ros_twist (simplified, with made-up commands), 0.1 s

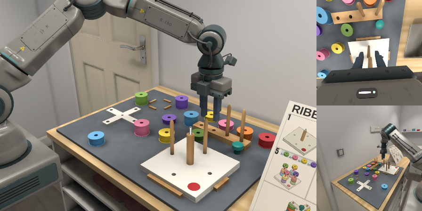R 549 -348 165, 3 0 -100, 0 -100 0, 34. Base. Camera -144 -839 597, 63 65 -43, 71 -71 -3

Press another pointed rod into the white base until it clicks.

twist: {linear: {x: 0.210, y: -0.066, z: 0.050}, angular: {x: 0.00, y: -0.34, z: 0.00}}
gripper: {position: 0.034}
cmd_vel: {linear: {x: 0.000, y: 0.000}, angular: {z: 0.00}}
